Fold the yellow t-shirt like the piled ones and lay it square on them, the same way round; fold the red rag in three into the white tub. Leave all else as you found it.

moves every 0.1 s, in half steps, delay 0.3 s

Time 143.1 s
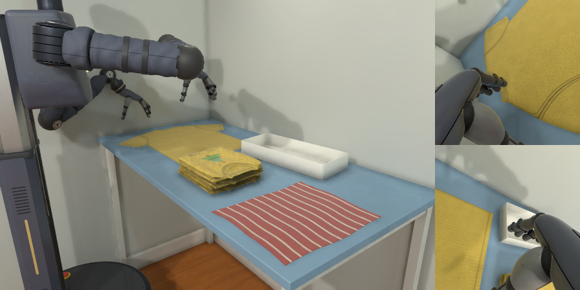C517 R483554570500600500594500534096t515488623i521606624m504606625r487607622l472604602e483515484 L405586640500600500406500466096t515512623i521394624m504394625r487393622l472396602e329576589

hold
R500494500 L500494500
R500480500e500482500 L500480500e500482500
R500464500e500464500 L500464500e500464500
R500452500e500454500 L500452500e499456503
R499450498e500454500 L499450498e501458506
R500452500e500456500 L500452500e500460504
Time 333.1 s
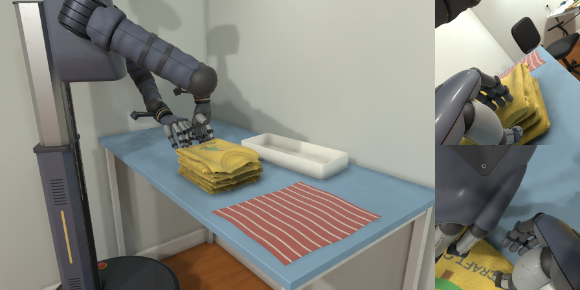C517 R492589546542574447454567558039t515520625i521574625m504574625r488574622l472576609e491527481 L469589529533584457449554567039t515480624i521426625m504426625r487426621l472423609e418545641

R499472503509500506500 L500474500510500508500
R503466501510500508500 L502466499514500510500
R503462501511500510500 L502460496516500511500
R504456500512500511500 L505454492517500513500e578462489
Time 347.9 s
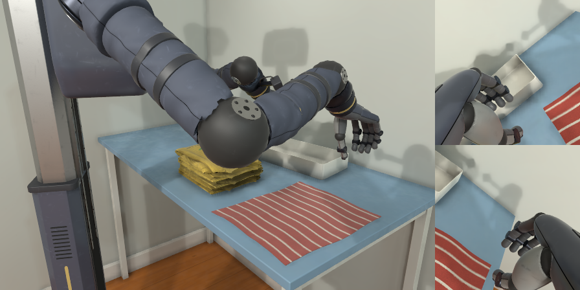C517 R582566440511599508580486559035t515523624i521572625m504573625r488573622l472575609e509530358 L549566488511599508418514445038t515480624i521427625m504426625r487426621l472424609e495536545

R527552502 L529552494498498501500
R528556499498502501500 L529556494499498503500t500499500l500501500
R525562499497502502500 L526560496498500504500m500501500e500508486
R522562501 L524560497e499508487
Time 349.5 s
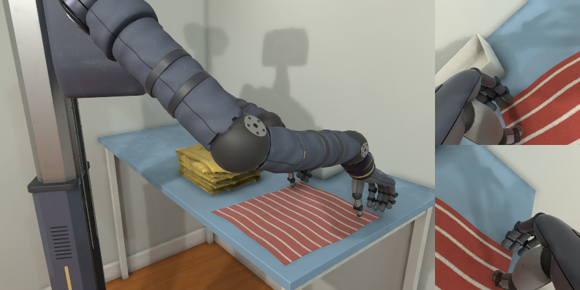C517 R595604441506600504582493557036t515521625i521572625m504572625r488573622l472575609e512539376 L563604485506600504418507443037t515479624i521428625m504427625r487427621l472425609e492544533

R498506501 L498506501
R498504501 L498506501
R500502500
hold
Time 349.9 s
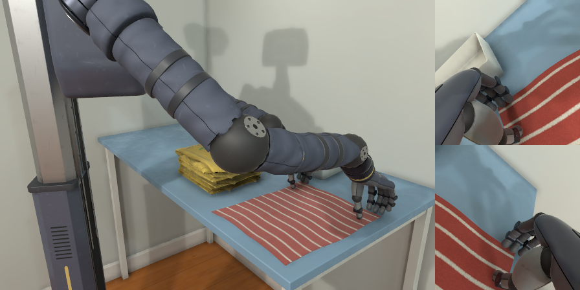C517 R595606441506600504582493557036t515521625i521572625m504572625r488573622l472575609e511540377 L564606485506600504418507443037t515479624i521428625m504427625r487427621l472425609e492545533

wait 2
R500504500 L500502500
R500506500 L500504500
R500510500 Lt500501500
hold
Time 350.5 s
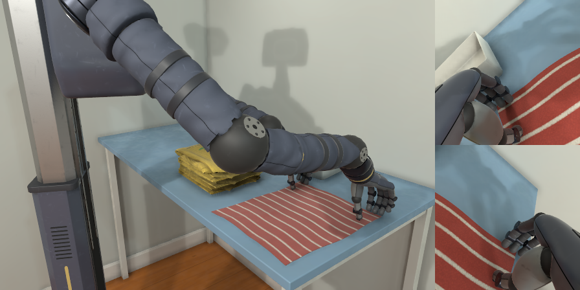C517 R595606441506600504582493557036t515522625i521572625m504572625r488573622l472575609e511540377 L563606485506600504418507443036t515479624i521428625m504427625r487427621l472425609e492545533

hold
L503506501
R499512498t501500499
hold
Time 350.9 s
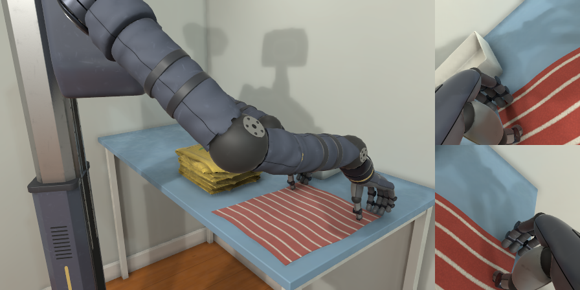C517 R595606441506600504582493557036t515521624i521572625m504572625r488573622l472575609e512540378 L563606485506600504418507443036t515478624i521428625m504427625r487427621l472425609e492545533

Rt501500500
R502510499
hold
Rt501500501
hold
R500512500499500503500 L501506502499498503500
hold
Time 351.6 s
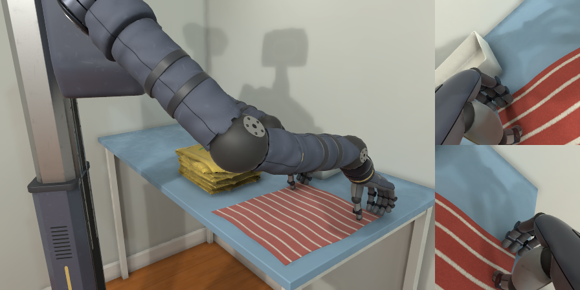C517 R595606441506600504582493557037t515521624i521572625m504572625r488573622l472575609e512540378 L563606485506600504418507443036t515479624i521428625m504427625r487427621l472425609e492545533

R500512500499500503500 L503506501498500504500t500502501
R499512498497500502500m500501500r500497500l500497500 Lr500503500l500503500
R497512499498500501500t500505499i500498500m500499500r500494500l500494500 L500506500t500496500i500502500m500501500r500506500l500506500
R496512498t500510498i500495499m500498500 L497508499t501490498i500505499m500503499
R495510496502500499500t501518496i500491498m500495499 L496508498t502482496i500509498m500505499r500504500l501504500
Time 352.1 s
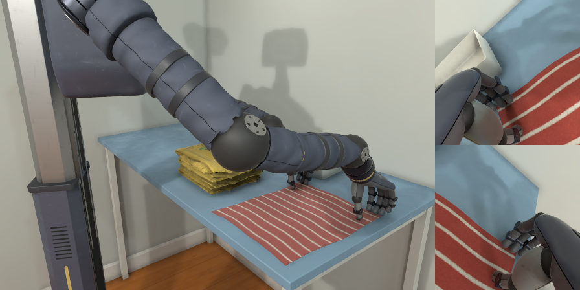C517 R595606441504600503582494557037t515521624i521572625m504572625r488573622l472575609e512540378 L563606485504600503418505443036t515478624i521428625m504427625r487427621l472425609e492545533

R496510498t502517496i499491498m500495499l500498500 L497506499t502483496i500509498m500505499r500502500l501503500
R499508498t502519494i499489497m500493498r500498500l500498500 L499504498t502483495i500510498m500506499r500502500
R496506498t501514495i500491498m500494499r500497500l500497500 L499502498501500497500m500505499r500503500l500503500
R495506496502500499500t501508498i500494499m500495500r500496500l500496500 L496502498t500495499m500505500r500504500l500504500
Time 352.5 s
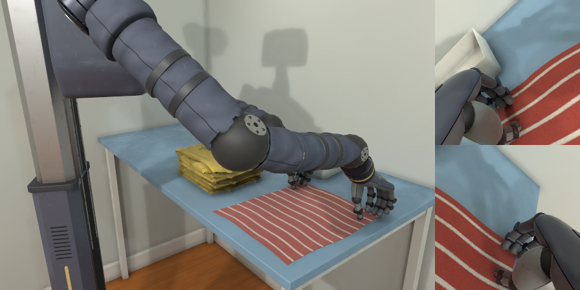C517 R594607440504600503582495557024t515530623i521567624m504570625r488567622l472569609e512540378 L563607485503600502418504443023t515470623i521433624m504430624r487433621l472430609e492545533

R495508496t500503500r500496500l501496500 L495502496i500502500r500504500l500504500
R495510496t500501500m500497500r500496500l501496500 L496504498502500499500t499501501m500503500r500504500l500504500
R495512496t500501500m500497500r500496500l500496500 L499506498i500502500r500503500l500503500
R494512494500502500500t500500501i500497500 L499506498i500502500m500502500r500503500l500503500
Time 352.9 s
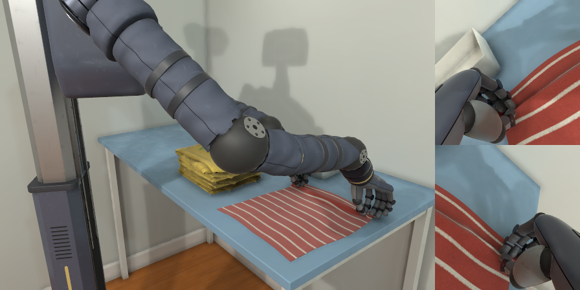C517 R594608440505600503582494557000t517546618i521558623m504563623r488564622l472566609e511540377 L562607485504600503418505443001t517455619i521441623m504437623r487436621l473434609e491545533

Rt500502500i500496499 L496506498500500500500t500498500i500503500
R494512494t500504499i500494499m500497500r500499500l500499500 L495506496t500496499i500504499m500502500
R494512494t501507498i500492498m500496500r500498500l500498500 L496508498t501492498i499506499m500503500r500501500l500501500
R494512494t501509496i500491497m500496499 L498508497500500500500t501490496i499508498m500504500r500502500l500502500
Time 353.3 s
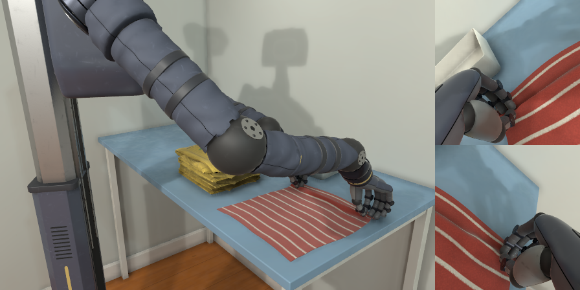C517 R593608440506600504582492557000t517546619i520558623m504561623r488560622l472561609e510541376 L562607484505600504418506443000t516455620i521443623m504439623r487440621l473439609e491546532

R494512494500500500500t501512495i500489497m500495499r500497500l500498500 L496508498t501488494i499509497m500505499
R494512494 L495508496503500501500t502489495i500510497m500505499r500503500l500503500
R494512494t501513494i499488496m500495499l501498500 Lt502489495i500511496
R494512494t501515493i499486495m500495498r500498500l501498500 L496510498500500500500t502489495i500512496m501504499r500502500
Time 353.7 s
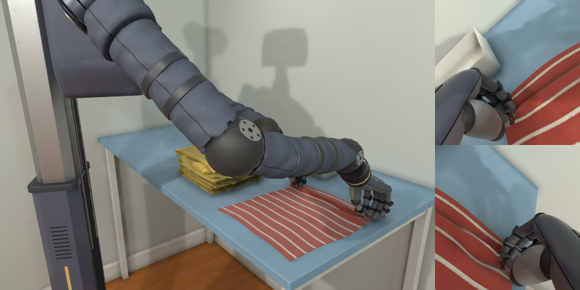C517 R593607440507600505582492557000t517547620i521558624m504559624r488558622l472559609e510541376 L561607484506600504418507443000t516453620i520443624m504442624r487442621l472440609e490546532

R494512494l500498500 L494510499t502487494i499513495m501505498r500502500l500502500
R495512492t502516492i499485494m500495498r500498500l500498500 L494510499i499514495
R496514493500500500500t502516492i498484494l500498500 L496510498501500502500t502487493m500505498r500502500
R497512495m500496499r500498500 Lt502487493i499516494l500501500
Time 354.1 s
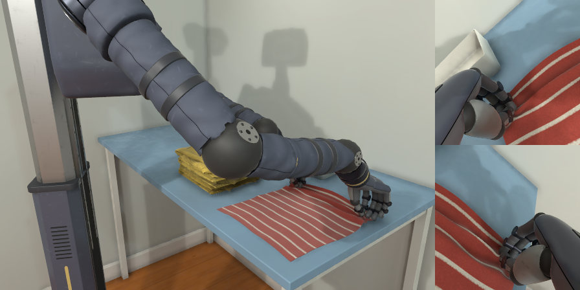C517 R592607439508600505582491557000t517548620i521558625m504556623r488555622l473557609e509541375 L561607483507600505418509443000t516450619i521443624m504444624r487445621l472443609e490546532

Rt503512494 L497510499t502486493m500505498l500501500
Ri500486494l500499500 L497508499r500501500
Rt504513494i500485494 Lm500505498l500501500
L498510501t503486493r500501500
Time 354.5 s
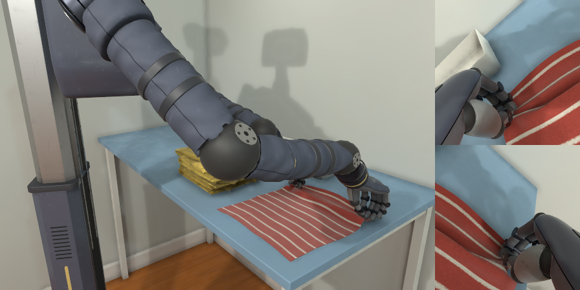C517 R591607439509599506582490557000t515552618i520555624m504553623r488553622l473555609e508542374 L560607483508600505418509443000t516449619i521443625m504446623r487447622l472445609e490546532

Rm501496499 Li498516494
Rt504513493r500499500l500499500 Ll500501500
Ri498485494m501495498 Lr500501500
L499510503t503485492i499517493m501506498
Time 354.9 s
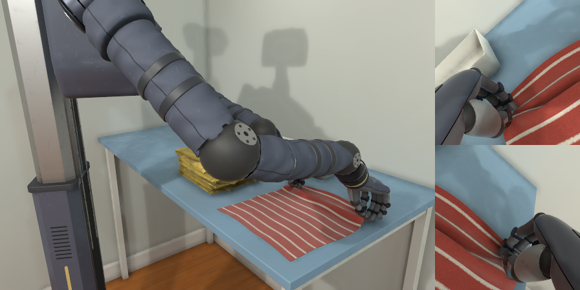C517 R591607438509599506582490557000t515553619i522555625m504553623r488552622l472554609e508542373 L560607483508600505418509443000t515448619i522444625m504446624r487448622l472446609e490547532

Rt503514493
Ri498484494
Rr500499500 Lr500501500l500501500
Ri498484493m500495498l500499500 L499510503501500502500
R498510497t504515492m500494498 L499506503
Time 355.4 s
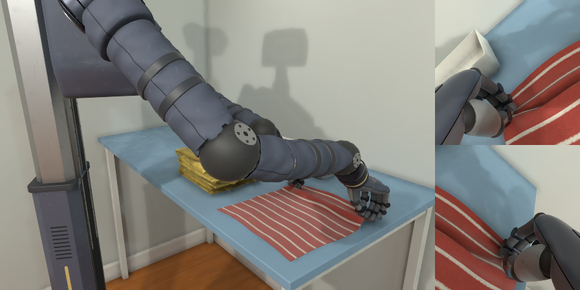C517 R591607439509599506582490557000t515552619i522555625m504553623r488551622l472553609e508542373 L560607482508600505418509443000t515449619i521444625m504447624r487449622l472447609e490547532

R498504497500500500500 L498500501503500501500
R500494496501500497500i500483493r500499500 L498492501505500497500
R500482496502500496500l500499500 L497482499506500494500
R495472496506500494500 L496474498505500492500t504484492m500506497
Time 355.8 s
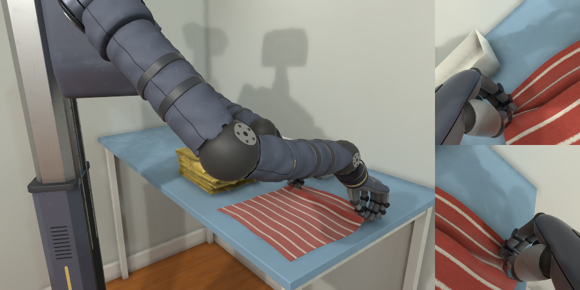C517 R591607439508599506582490557000t514552619i520555625m504553624r488550622l472552609e508542373 L560607483508600505418509443000t515449619i521444625m504447624r487450622l472448609e490547532

R492472495505500492500t504516492 L495472496505500492500
R492474495505500492500i497484493 L492474495507500493500
R495482496504500495500 L495484496504500495500t504484491i499517493
Rm501494497 Ll501501500
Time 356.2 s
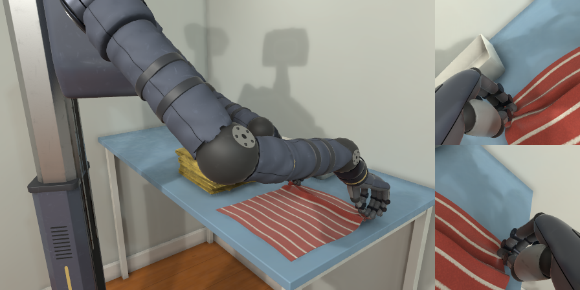C517 R591604438511599508581486557000t515552619i523554625m504552624r488550622l472551609e506542370 L559603483512599508419514444000t515449619i521445625m504447624r487450622l472448609e490547532

Rt504516491r500501500l500502500 L500500500
Ri498483492 Lt504483491r500501500
Rt502509494i498487495m500496498
R500498500t501505496i498490496m500497499r500502500l500501500 L504504502498500501500
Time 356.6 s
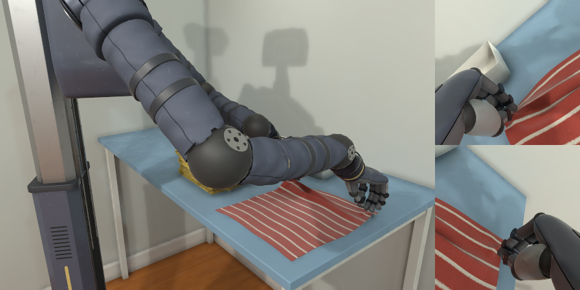C517 R590600437515598510581482556000t515553620i522555626m504552624r488549622l472551609e504542367 L559600482515598511419519444000t514449620i522446625m503447624r487450622l472448609e490546532

Rt499495500i497496499m499500500r500504500l500503500 L508508505496500505500m501507497
R500498500t499484503i499504501m500506501r500507500l500506500 L510512508495500508500
R500496500t499484504i500505502m500506502 L510514508495500508500
R500494500t499484504i500507501m500507502r500505500l500506500 L510514508494500506500
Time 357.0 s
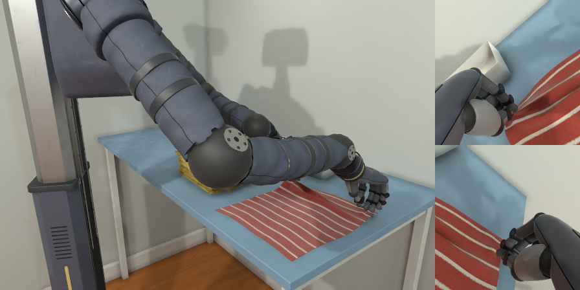C517 R590600437515598510581482556000t515552619i523554625m504552624r488551622l472553609e504541367 L559600482515598511419518444000t514448620i522446625m503447624r487451622l473449609e490546532

R499494498t500492502r500504500 L510512508494500506500
R497494499498500501500i499502499m500502500 L509508506494500506500t503487493i498514494m501505497r500499500l500499500
R497492499i499501500m500502500r500502500l500502500 L508504505496500505500t502499499i499507497m500501499r500496500l499496500
R497490499i499501500 L506502506t501515504i500496500m500494501r500493500l498490500
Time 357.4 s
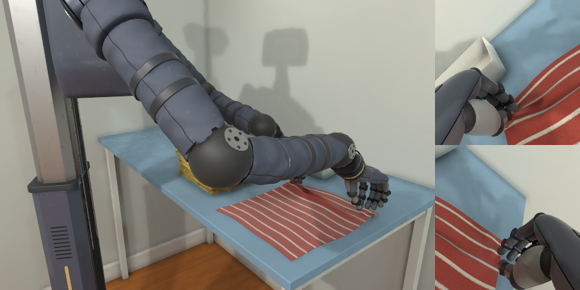C517 R590599437515598510581482556007t514536623i523559627m504558626r488558622l472559609e504541367 L561603483510599507418512443000t514448620i522446625m504447624r487451622l473449609e490546532

R495490496t501499501r500501500l500502500 L505502504t500514504i499498500m500497501r500493500l500495500
R492488495499500503500i500501499 L505502504t500521504i500492500m500491501r500493500l500493500
R492488495i499501499m500501500r500502500 L507500503t500507502i499498500m500497500l501497500
R492488495m500501499 L507500503t500510501i499492500m500491500r500491500l500493500
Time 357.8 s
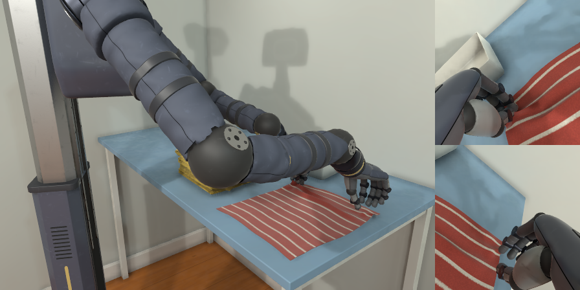C517 R589597437515598510581483556013t514533623i522561626m504561626r488561622l472563609e504541366 L562604485506600504418507443000t515451620i522445625m504447624r487448621l472445609e491546533

R489488493498500501500t500499500m500502499l501502500 L505502504t500501500i499498500m500498500r500496500l500496500
R485488491 L505502504t500508500i500492500m500492500r500491500l501491500
R484488489499500503500i500501500r500501500l500502500 L505502504t500501500i500499500m500499500r500499500l500498500
R483488487499500503500t500499500 L505502504t500508500i500492500m500492500r500492500l500491500
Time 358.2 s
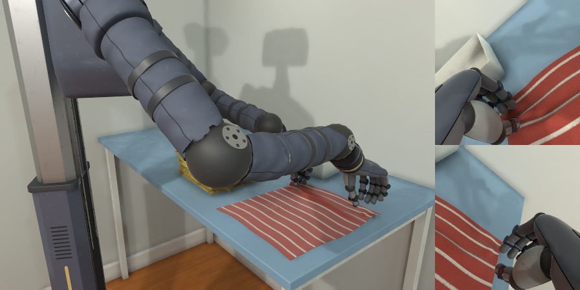C517 R588595436513599509581484556015t515532624i521562625m504562626r488562622l472564609e504540364 L564605485506600504418507443014t515468625i521439625m504439625r487440621l472438609e491545533

R480488487499500503500t500499500i500502500m500501500r500502500l500501500 L505500504r500494500
R477490486 L504498502
R476490484497500502500t500498500m500502500r500502500l500501500 L501494502
R472490482l500501500 L498488501
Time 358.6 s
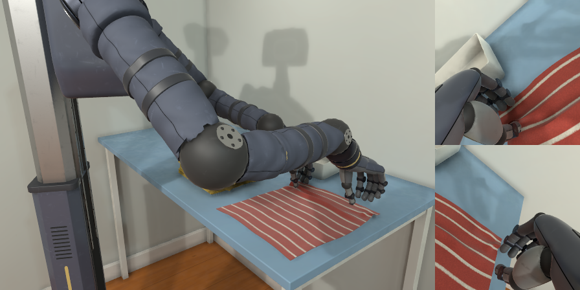C517 R584592434512599509581485557017t515531624i521563625m504563625r488563622l472566609e502539360 L565605486506600504418507443025t515473625i521433625m504433625r487433621l472431609e491545533

R470490479499500503500i500501500l500502500 L497482499
R467492478499500503500 L495476496
R466492479499500503500t501499500i500502500m500501500r500501500 L491470494
R465494477499500503500l500501500 L485468491e505492508
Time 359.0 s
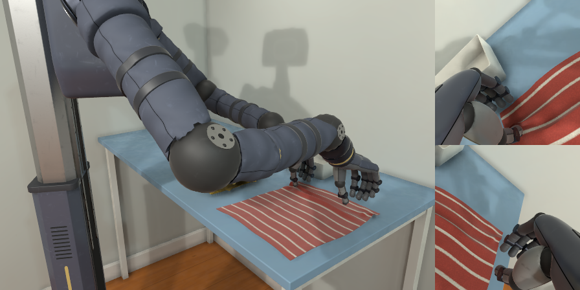C517 R579590430511599507581487557021t514529624i521564625m504565625r488566622l472567609e499537355 L565604487506600504418507443036t515478625i521428625m504428625r487427621l472425609e491545533

R464496476498500504500t500498500m500502500r500502500l500501500 L478468488498500501500
R464496476i500501500l500501500 L471468480
R462498477t500498500i500501500m500502500l500502500 L463468474
R461500475499500503500i500501500 L453470466501500502500
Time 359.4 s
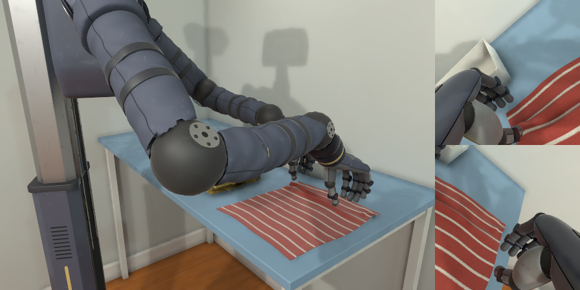C517 R571588425509599506582489557023t515528624i521566625m504566625r488566622l472568609e494535349 L563598485506600504418507443036t515479625i521428625m504428625r487427621l472425609e492544535

R463500474i500502500r500501500 L442476460
R463500474498498501500t500499500m500501500l500501500 L435482456e494512483
R464502476498498501500t500498500m500501500r500502500l500501500 L431484453
R465502477499500503500l500501500 L429488450
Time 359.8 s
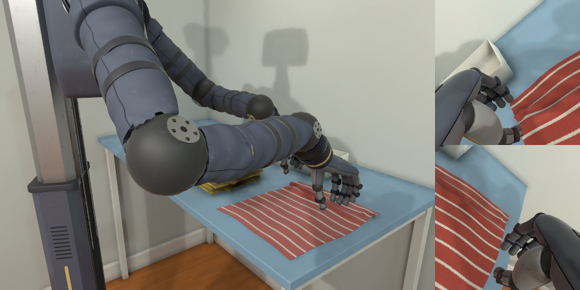C517 R563588420508600505582491557027t515526624i521567625m504568625r488568622l472570609e488532342 L555591480506600504418507443036t515479625i521428625m504428625r487427621l472425609e491545534

R466502476i500501500m500502500r500502500l500502500 L426496449
R467504478499500503500t500499500 L427500451
R470504481t500499500i500502500 L429502450498500501500e461534456
R473504484498500501500l500501500 L434504454e419556442
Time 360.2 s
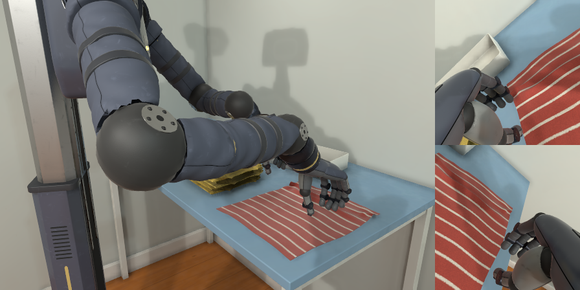C517 R555588414507600505582492557029t515524624i521569625m504569625r488570622l472571609e483527337 L540587470505600504418507443036t515479625i521428625m504428625r487427621l472425609e489548529

R475502483498500501500t500498500i500502500m500501500r500501500l500501500 L438506461e399560436
R477502486l500501500 L444508467501500502500e414542445
R481502488498500501500t500498500i500501500m500502500r500502499l500502500 L455508469e439524458
R486504490 L466508476e459514472
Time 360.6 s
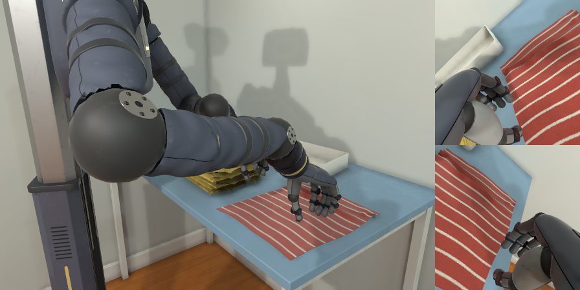C517 R549589410505600504582493557032t515524624i521571625m504570625r488571622l472573609e478523332 L525587459505600503418506443036t515479625i521428625m504428625r487427621l472425609e479557519

R489504490r500501500 L472508482e470510481
R490502495 L480506487e480506487
R493500497 L488502491e489502493
L493502497
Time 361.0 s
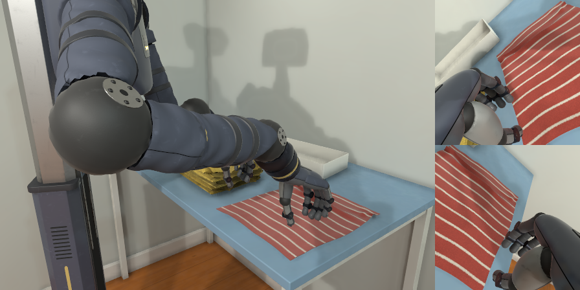C517 R544589407505600503582494557036t515522624i521572625m504572625r488572621l472575609e476520330 L515589453504600503418505443036t515479625i521428625m504428625r487427621l472425609e464563510

hold
hold
L500500500
hold
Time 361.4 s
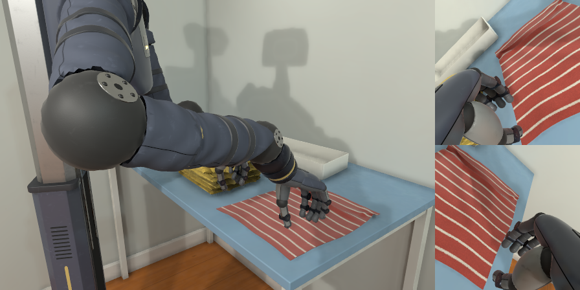C517 R543590406505600503582494557036t515522624i521572625m504573625r488573622l472575609e475518329 L511590451504600503418505443036t515479625i521428625m504428625r487427621l472425609e461564508

R498506501 L498504501
R497514502 L497514502e504500507
R495528503499500503500 L497528502e502500511
R493538504 L495538503498500501500e492502510
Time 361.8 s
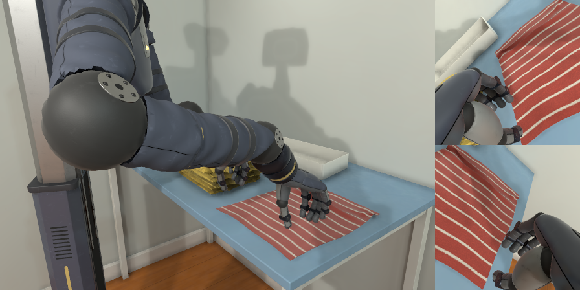C517 R543590406505600503582494557036t515522624i521572625m504573625r488573622l472575609e475518329 L511590451504600503418505443036t515479625i521428625m504428625r487427621l472425609e461564508

R495544503 L494544501e486504508
R494546501 L496546500
R496538500 L498538501
R498528501 L498526501
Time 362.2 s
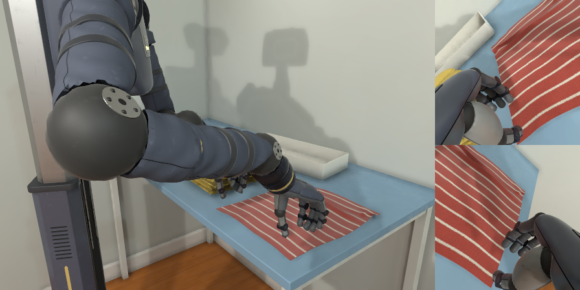C517 R542597406503600503582496557036t515521624i521572625m504573625r488573622l472575609e474522331 L511597451504600503418505443036t515479625i521428625m504428625r487427621l472425609e460564510

R500518500 L498516501
R500510500 L500512500
R500506500 L500508500
R500506500 L500506500
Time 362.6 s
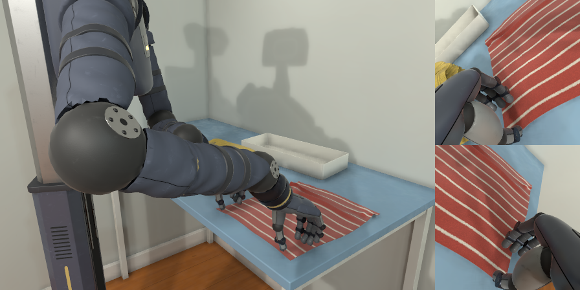C517 R541604407503600503582496557036t515521624i521572625m504573625r488573622l472575609e473526333 L510604451504600502418505443036t515479625i521428625m504428625r487427621l472425609e458565511

R500506500 L500504500
R500506500 L500504500
L500504500
hold
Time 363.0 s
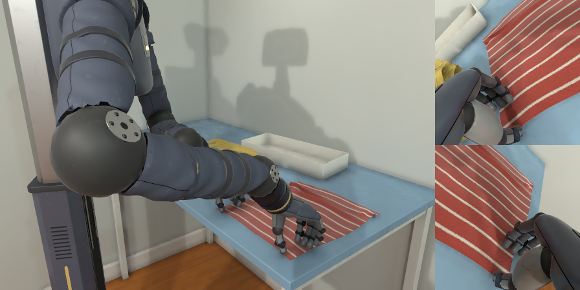C517 R541606406504600503582495557036t515521624i521572625m504573625r488573622l472575609e473527334 L510606451504600503418505443036t515479625i521428625m504428625r487427621l472425609e458565511

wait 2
R500502500
R501506502 L500502500
R501508502 L500504500
R500510500
Rt501501500 L501506502
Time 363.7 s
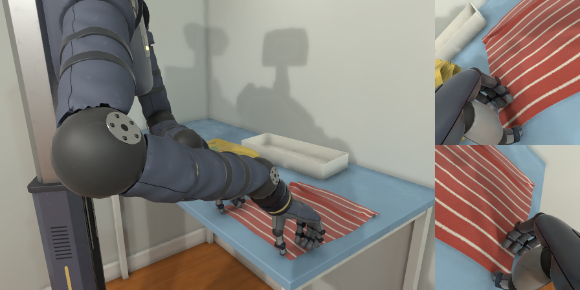C517 R541607406504600503582495557036t515521624i521572625m504573625r488573622l472575609e473528334 L510606451504600502418505443036t515479624i521428625m504428625r487427621l472425609e457565511

R499508498
L501506502501500502500t501501500
R500506500t502501501
hold
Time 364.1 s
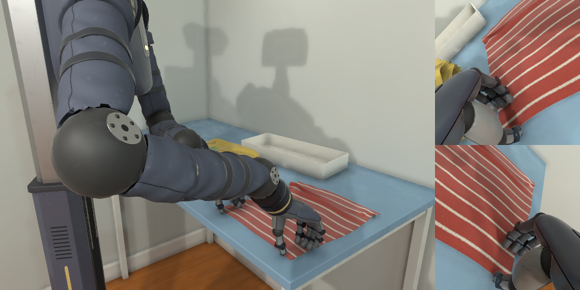C517 R541607407503600503582496557037t514521624i521572625m504573625r488573622l472575609e473528334 L510606451504600502418505443035t515478624i521428625m504428625r487427621l472425609e457565511

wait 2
Rt502502500i500499500m500499500r500498500l500498500 Lt501500500i500502500m500501500r500501500l500501500
Rt501505499i500498500r500494500l500494500 L501504502t500498500l500502500
R501508502t501509498i500495499m500498500 L502504503t501492499i500504499m500502500r500503500l500503500
R504508502t502515497i500493499m501497500r500496500l500496500 Lt501485497i500507498m500503499
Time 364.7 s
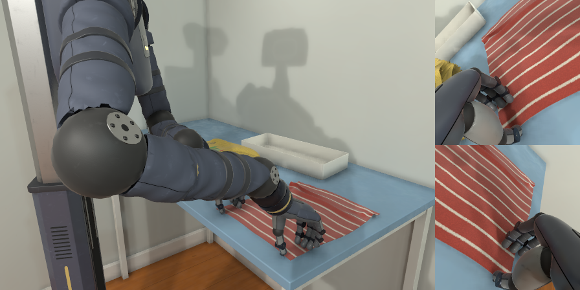C517 R541606407503600502582496557036t514521625i521572625m504573625r488573622l472575609e473528334 L510606451503600502418504443035t515478624i521428625m504428625r487427621l472425609e457565511

Rt502518496i500492498m501496499 L505504504t502479495i500510498m500505499r500504500l500503500
R504504502t502519495i500491498m500495499r500498500l500498500 L507502503t502482495i500509498m500506499r500505500l500505500
R502504503t501514496i500492498m500495499r500497500l500497500 L504500502501500497500t501489497i500507499m500505499r500506500l500506500
R502504503i500494499m500495500r500496500l500496500 L502502503t500493498i500506499m500505499r500506500l501506500
